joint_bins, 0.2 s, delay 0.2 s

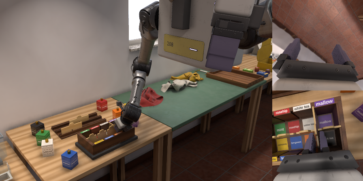R joints -22 37 -38 108 -17 -95 -46, 167 -353 77, 6 -64 -77, -100 -10 0, 15. L joints -9 119 19 113 -65 77 -22, 428 420 670, 19 -2 -98, -77 -62 -13, 94. Torso joints 582. Camera 797 691 785, -54 -76 -37, -81 58 0

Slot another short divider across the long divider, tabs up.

124 137 129 147 130 119 122 69 128 128 128 128 128 128 128 255 128
